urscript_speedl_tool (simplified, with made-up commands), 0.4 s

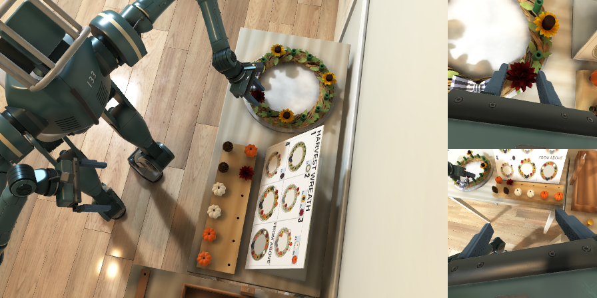R -341 1210 363, 76 65 12, 18 -3 -98, 110. L 90 1466 761, 54 82 -18, -32 0 -95, 50. Base. Camera 2336, -2 93 36, 100 2 0

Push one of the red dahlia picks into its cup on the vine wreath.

right: speedl(in_tool([0.000, 0.000, 0.000, 0.00, 0.00, 0.00]), a=5)
right: rq_move(0)
left: speedl(in_tool([-0.019, 0.001, 0.029, -0.01, 0.01, -0.01]), a=5)
left: rq_move(153)
set_base([0.000, 0.000, 0.000])
